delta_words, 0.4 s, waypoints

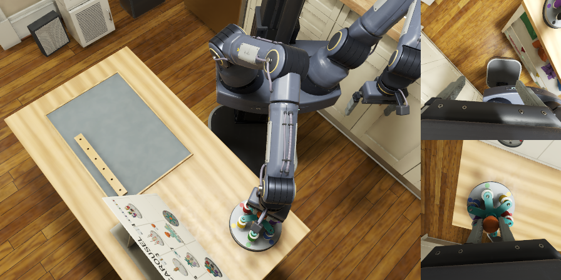R 204 1043 285, 0 100 1, -89 0 45, 32. L 514 891 560, 0 100 0, -100 0 -1, 110. Base. Camera 1185, 4 89 45, 100 -5 0

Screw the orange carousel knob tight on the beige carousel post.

R left 1 near 1 cw 51 tipleft 1 close 32 L right 0 tipaway 0 B500500501
